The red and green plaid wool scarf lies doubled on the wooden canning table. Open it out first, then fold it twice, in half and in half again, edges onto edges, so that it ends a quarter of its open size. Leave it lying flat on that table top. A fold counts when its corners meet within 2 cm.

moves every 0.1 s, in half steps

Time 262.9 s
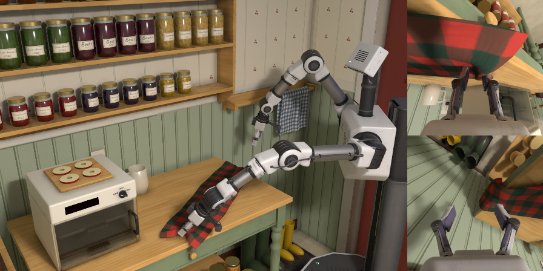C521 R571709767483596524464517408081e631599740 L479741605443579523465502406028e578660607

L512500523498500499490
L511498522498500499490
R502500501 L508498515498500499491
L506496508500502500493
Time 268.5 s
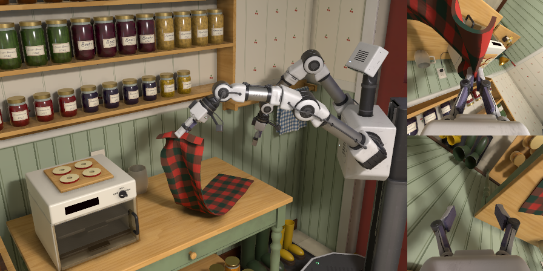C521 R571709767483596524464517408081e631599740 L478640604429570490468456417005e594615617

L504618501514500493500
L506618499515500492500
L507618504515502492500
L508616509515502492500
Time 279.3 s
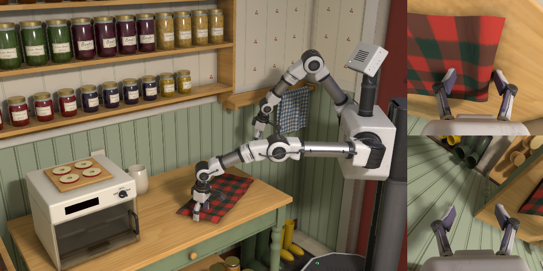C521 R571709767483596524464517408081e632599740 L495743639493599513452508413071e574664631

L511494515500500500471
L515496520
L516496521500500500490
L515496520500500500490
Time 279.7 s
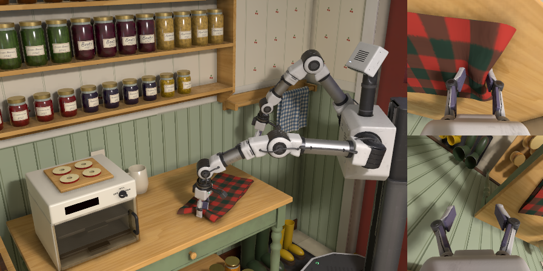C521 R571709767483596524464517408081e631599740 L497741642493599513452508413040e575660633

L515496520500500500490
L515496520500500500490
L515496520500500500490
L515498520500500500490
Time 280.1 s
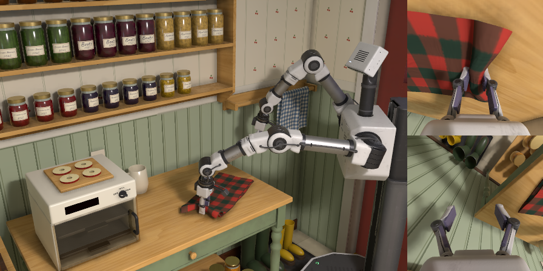C521 R571709767483596524464517408081e631599740 L499741645493599513452509413023e575655635

L515498520500500500490
L511496515500500500490
L506494508500500500490
L504488501500500500491
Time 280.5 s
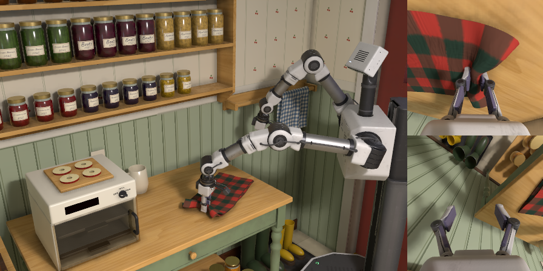C521 R571709767483596524464517408081e631599740 L501740648493599513452509413017e576653636

L503478500500500500491
L503466500500500500491
L504460501500500500492
L504468501500500500492
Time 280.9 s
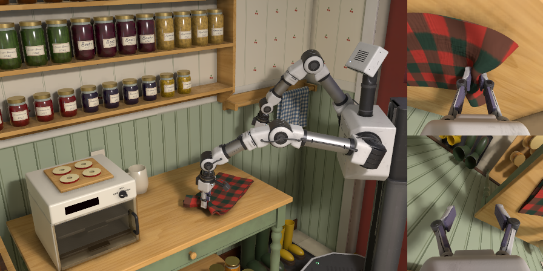C521 R571709767483596524464517408081e632599740 L501735648493599513452509412015e577650636

L504484501500500500492
hold
hold
hold
hold
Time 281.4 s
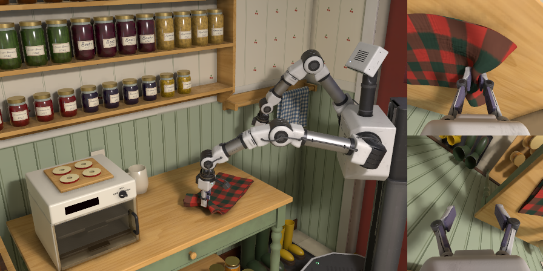C521 R571709767483596524464517408081e632599740 L501734648494599513452509412014e577649636

L510474516
L517452530503500500500
L526426547504500498500
L532418555505498497500
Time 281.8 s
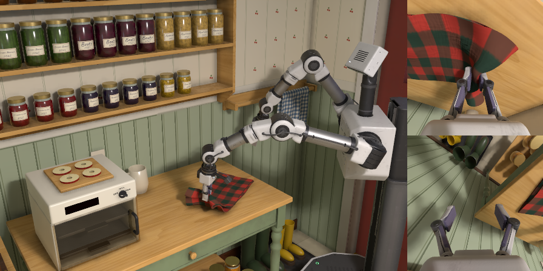C521 R571709767483596524464517408081e632599740 L503727652493599515453510413014e579642638

L534414565505498497500
L536420572505498497500
L540436580505500497500
L545452590505500497500
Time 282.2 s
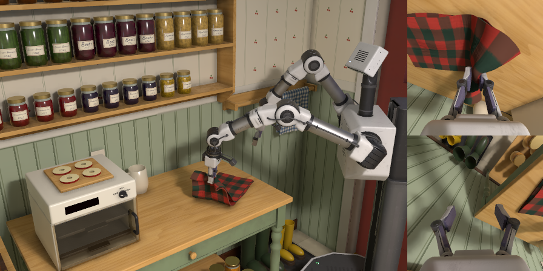C521 R571709767483596524464517408081e631599740 L509712665495598517454513412014e585629645

L548472595505500497500
L550488599505498497500
L552498600507498498500
L552506600507500498500
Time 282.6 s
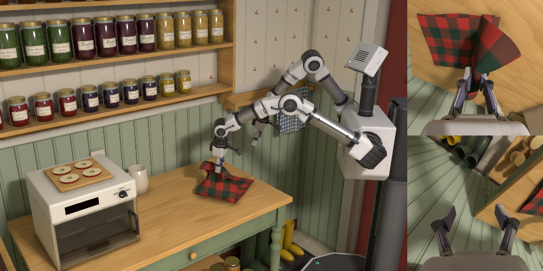C521 R571709767483596524464517408081e631599740 L518709683496598520455516412014e591623656

L550520596507500498500
L547540591505500497500
L540562580505498497500
L535576568505498497500
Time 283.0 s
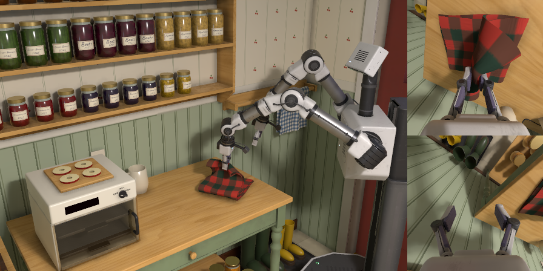C521 R571709767483596524464517408081e631599740 L527715700497597522455519412014e595625668

L528580554
L522570542506500499500
L518556531506500499500
L515542523
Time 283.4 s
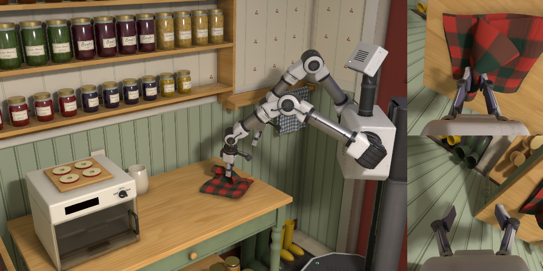C521 R571709767483596524464516408081e631599740 L531729709498597525456522413014e594632674

L510522513
hold
L503500500
hold
hold
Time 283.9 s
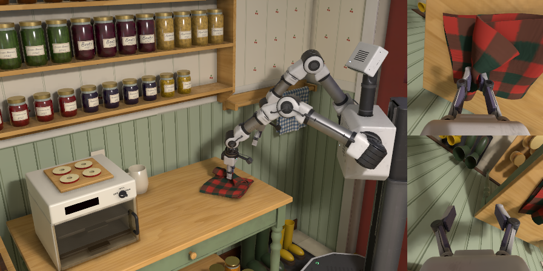C521 R571709767483596524464516408081e631599740 L532732711498597526456522413014e594634676

hold
hold
L500498497
hold
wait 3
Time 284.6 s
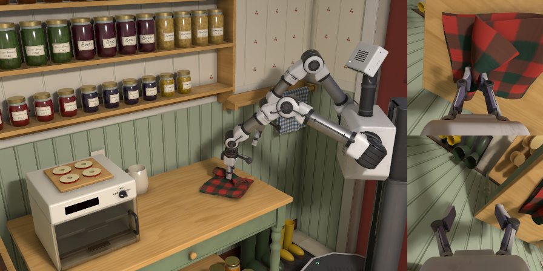C521 R571709767483596524464516408081e631599740 L532732710498597526456522413014e594634675

L508498509504498498500
L512496517507500495515
L511490515508500494500
L506484505508500494540
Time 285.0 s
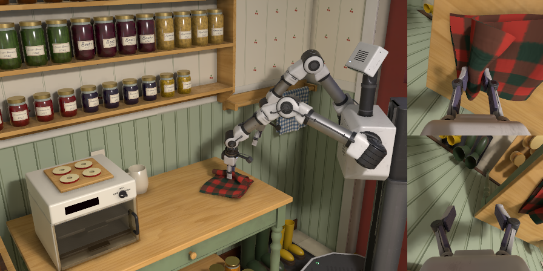C521 R571709767483596524464516408081e631599740 L533732713501596529457527414034e594634676

L501482496509500495536
L498486490509502495540
L498496490508502494526
L498508496506502492500
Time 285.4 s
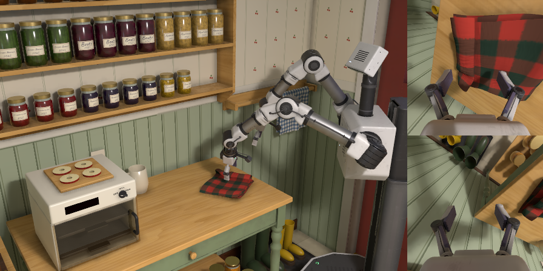C521 R571709767483596524464516408081e631599740 L532730712505594534458533416090e592634673

L503516503506500492500
L508518512506500492500
L520510532506502492500
L530504551506502492500
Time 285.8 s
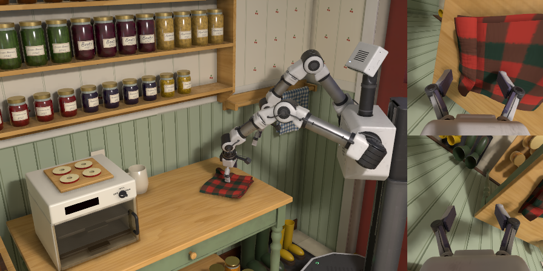C521 R571709767483596524464517408081e631599740 L534733715511592538459538417090e590638672

L536496566508502491500
L538494570509502489500
L536490566509504486500
L532482555510506485500
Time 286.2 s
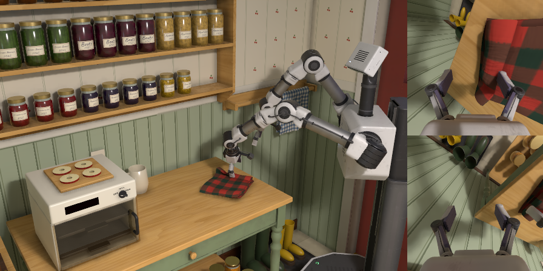C521 R571709767483596524464516408081e631599740 L541732728518589541461545420090e593641679

L522464536510506485500
L514446517509506486500
L507434501505504491500
L503432487499502494500
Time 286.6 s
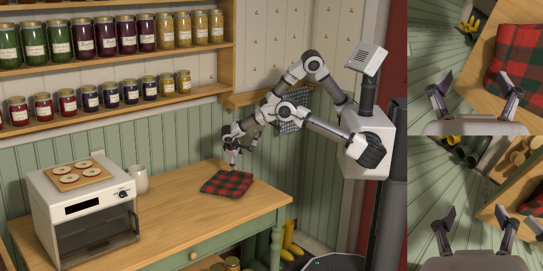C521 R571709767483596524464516408081e631599740 L543722731526586544462551423090e593640679

L498428465496502499500
L498428443492502504500
L495438418491500505500
L497456401488500505500
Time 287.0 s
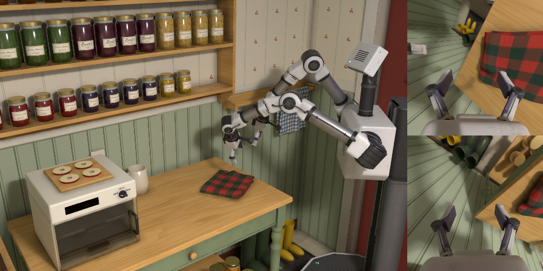C521 R571709767483596524464516408081e631599740 L542710720524588540461547421090e596630675

L495472387488500505500
L496480382486500507500
L495482381489500507500
L495480381489500507500
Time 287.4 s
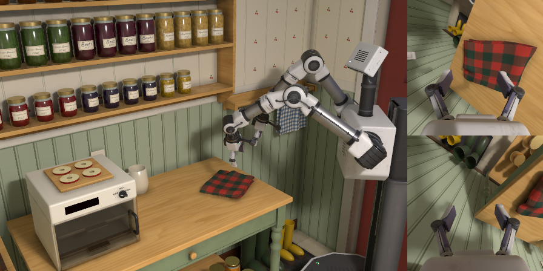C521 R571709767483596524464516408081e631599740 L540706699520592534459540418090e597620665

L495480381489500507500
L495480381488500505500
L495480381488500505500
L495480381488500505500
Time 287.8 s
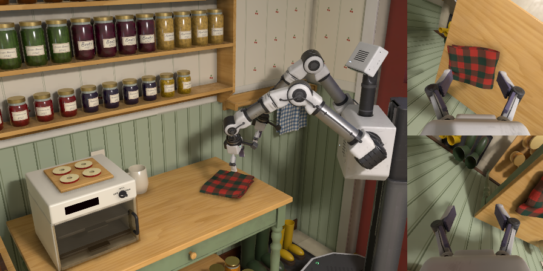C521 R571709767483596524464516408081e631599740 L539702677517594529458533415090e598613651

L495480381491500505500
L495478381492500504500
L495478381492500504500
L495480387492500504500
